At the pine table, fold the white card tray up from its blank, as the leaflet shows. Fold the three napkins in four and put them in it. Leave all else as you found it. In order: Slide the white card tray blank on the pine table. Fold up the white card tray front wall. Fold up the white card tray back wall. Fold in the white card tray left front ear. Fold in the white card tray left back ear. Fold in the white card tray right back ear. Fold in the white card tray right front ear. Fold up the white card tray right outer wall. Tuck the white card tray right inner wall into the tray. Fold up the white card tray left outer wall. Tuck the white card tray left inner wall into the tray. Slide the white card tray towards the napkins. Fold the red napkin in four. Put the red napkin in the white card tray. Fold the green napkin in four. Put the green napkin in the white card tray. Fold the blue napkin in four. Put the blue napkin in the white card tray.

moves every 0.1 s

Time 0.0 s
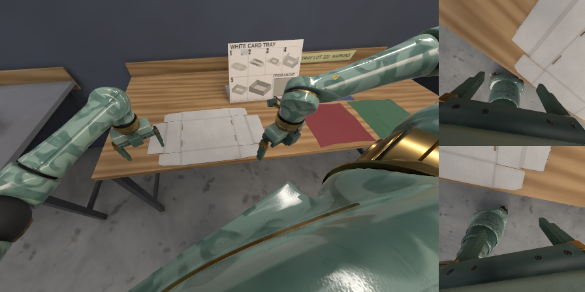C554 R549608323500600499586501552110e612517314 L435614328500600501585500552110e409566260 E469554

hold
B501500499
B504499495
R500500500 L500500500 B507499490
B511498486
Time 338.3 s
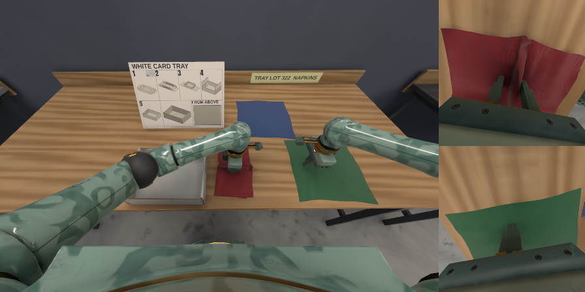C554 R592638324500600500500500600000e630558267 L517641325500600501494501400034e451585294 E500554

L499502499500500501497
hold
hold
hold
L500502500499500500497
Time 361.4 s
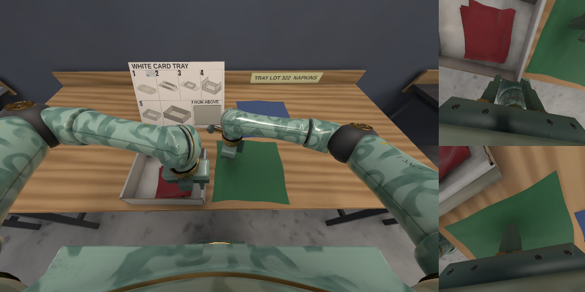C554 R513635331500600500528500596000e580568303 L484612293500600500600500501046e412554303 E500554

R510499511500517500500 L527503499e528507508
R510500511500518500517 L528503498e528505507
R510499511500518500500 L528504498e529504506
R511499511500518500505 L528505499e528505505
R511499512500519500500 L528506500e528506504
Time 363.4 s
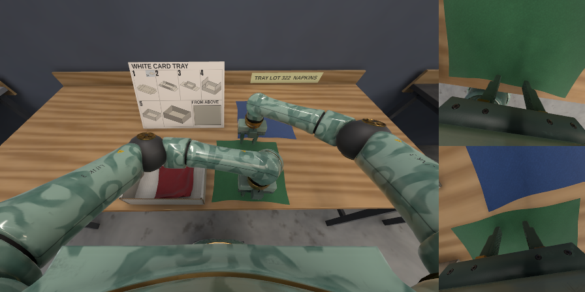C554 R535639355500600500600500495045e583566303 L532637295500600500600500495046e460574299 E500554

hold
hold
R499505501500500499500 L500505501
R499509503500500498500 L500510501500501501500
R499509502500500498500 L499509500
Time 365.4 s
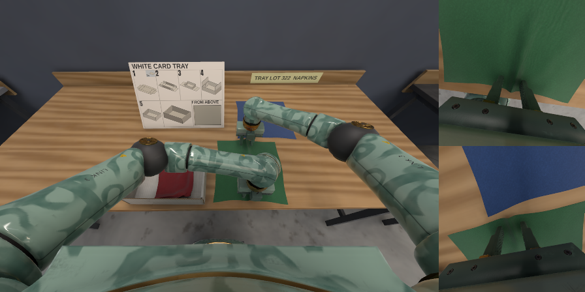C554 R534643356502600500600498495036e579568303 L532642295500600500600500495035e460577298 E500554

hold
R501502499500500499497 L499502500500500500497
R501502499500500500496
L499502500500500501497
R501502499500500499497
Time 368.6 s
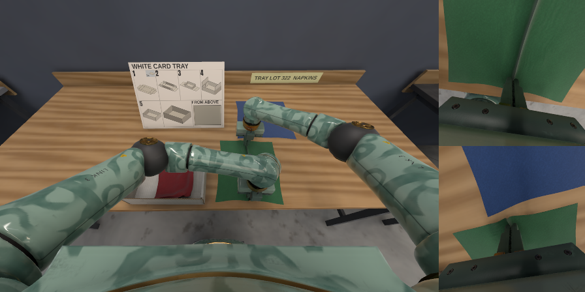C554 R534643356502600500600498495002e579568303 L532642295500600500600500495002e460576298 E500554

R500502499500500500505 L499502500500500500500
hold
L499502500500500500505
hold
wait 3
R501492499 L500492500
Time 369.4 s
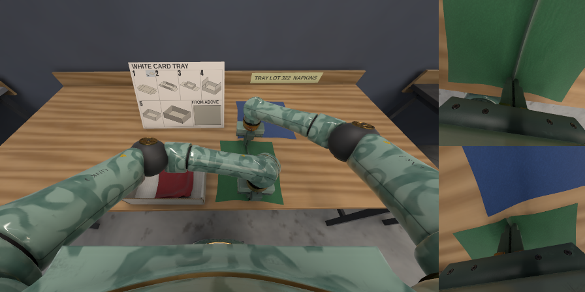C554 R534643356502600500600498495002e580568303 L532641295500600500600500495002e460577298 E500554

R502482499 L501481500
R502475500500499501500 L502475500500499500500
R501474499 L503474499
R502473499500499501500 L504473499
R504472500 L505472500500499500500
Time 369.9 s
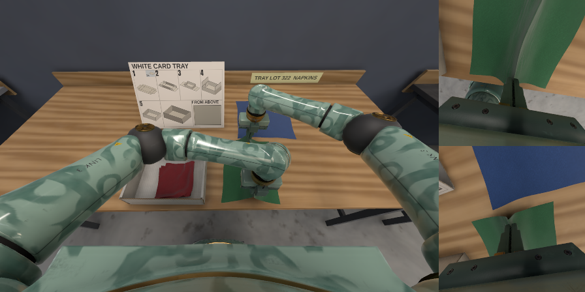C554 R536629356500600501600500496002e585562304 L533628295500600500600500496002e461569302 E500554

R506473499499499500500 L509472500e508485504
R508473499499499500500 L511473499500499500500
R509473499500498500500 L512474499500498500500
R510474499 L513475499
R509475499500499500500 L513476499500499500500
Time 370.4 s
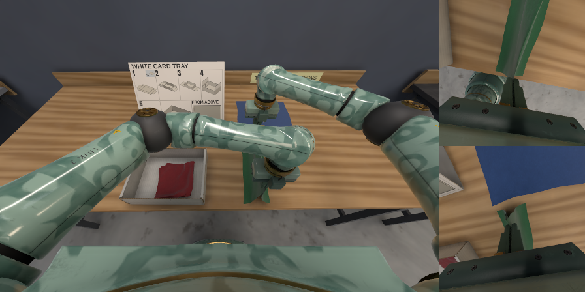C554 R540616356500600501600500499002e591554304 L539614295500600500600500498002e467559304 E500554

R509476499 L513476499500499500500
R509477498499499500500 L512478499500499500500
R509479499 L510480499500499500500
R504488499500499500500 L506488499
L502496500
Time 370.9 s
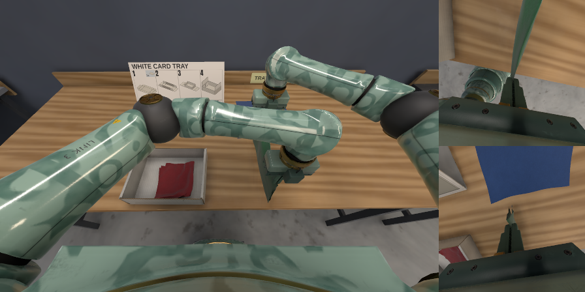C554 R544605355500600500600500500002e595548303 L545604294500600500600500500002e472551304 E500554

hold
R500500500
hold
hold
hold
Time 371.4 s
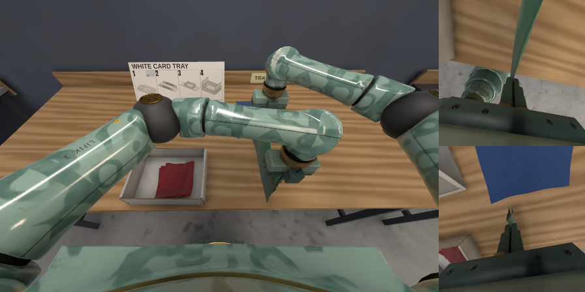C554 R544605355500600500600500500002e595548303 L545604294500600500600500500002e473551304 E500554

hold
hold
hold
hold
hold
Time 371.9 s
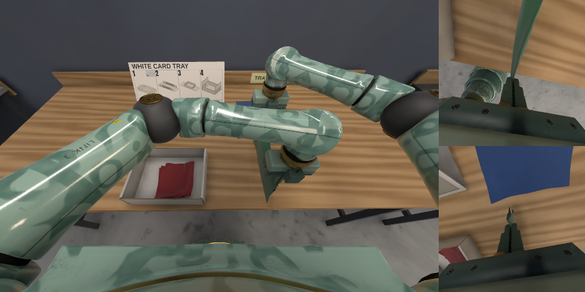C554 R544605355500600500600500500002e595548303 L545604294500600500600500500002e473551304 E500554

hold
hold
R497507499 L497507499e497509499
R494514499 L493514499
R489516500 L489516500
R485514500 L486514500
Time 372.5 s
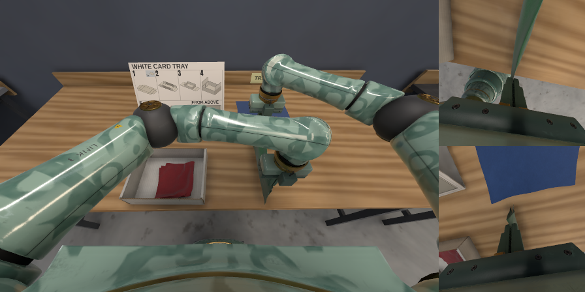C554 R541610355500600500600500500002e593551304 L542609295500600500600500500002e470555304 E500554

R484514500 L484514499
R484514500 L484515499
R484515500 L484515499
R483515499 L483515499
R483515499 L482516499
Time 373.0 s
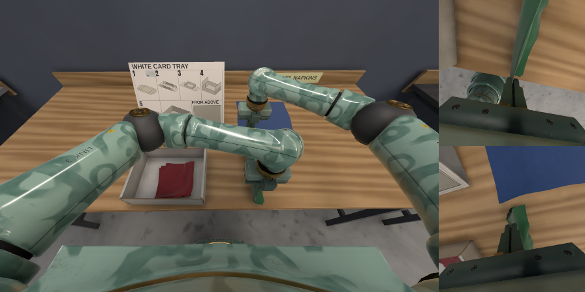C554 R532619355500600500600500500002e585556306 L533617294500600500600500500002e461561305 E500554

R482516499 L482516499
R482517500 L482517500e483515498
R482517500 L482517500e483516498
R482517499 L482517499
R483516500 L482516499
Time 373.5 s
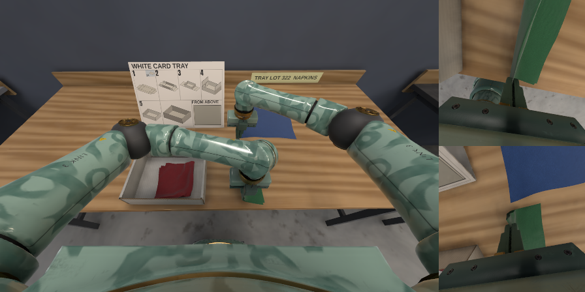C554 R522628355500600500600500500002e576561306 L523626294500600500600500500002e451568304 E500554

R483515500 L483516499
R483516499500500500500 L483516499
R483516499 L483515499
R484515500 L484514500
R484513500 L485514500
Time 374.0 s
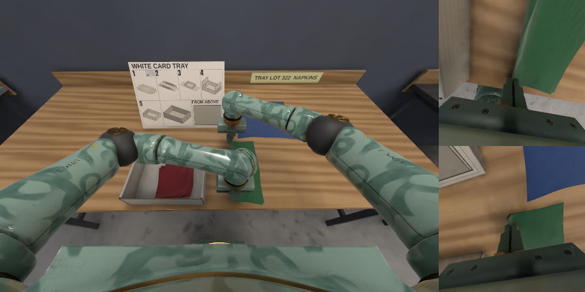C554 R513637355500600500600500500002e564566306 L514635294500600500600500500002e442573302 E500554

R484511500 L484512499
R483510499 L483509499
R483508499 L483507499
R489503500 L489504500
L497501500
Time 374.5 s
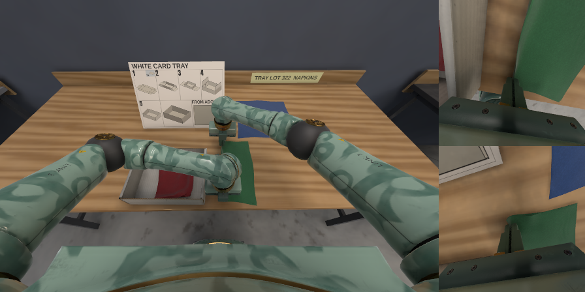C554 R505642355500600500600500500002e554568304 L506640294501600500600499500002e434576300 E500554

hold
R501500499
hold
hold
R497499500500500500512 L497499500500500500512
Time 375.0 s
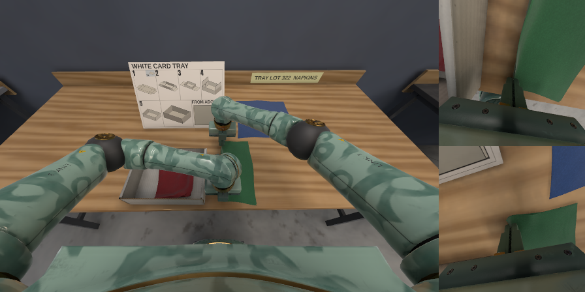C554 R505642355500600500600500500002e554568304 L506640294500600500600500500002e434576300 E500554

R494498500 L494499500
R492497500 L492498500
R492497499 L492497499
R493499499 L493499499
R493502500 L493502500
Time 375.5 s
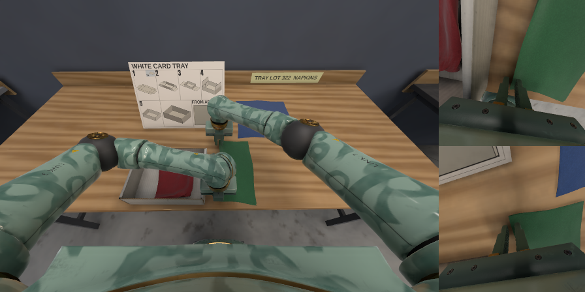C554 R501641355500600500600500500014e550567304 L502639294500600500600500500014e430575300 E500554

R493504500 L493504499
R495505499 L495505499
R498503499
hold
L500500500
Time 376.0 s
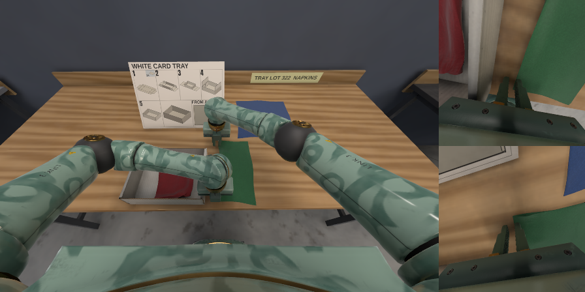C554 R499642355500600501600500500014e546567303 L500641294500600500600500500014e428576299 E500554

hold
hold
R500489500500500500497 L500486500500500500505e499494502
R502479500500500500496 L500473501500501500510e500486507
R508476500 L502474504500505500500
R514480500501500500500 L503482507500510500515
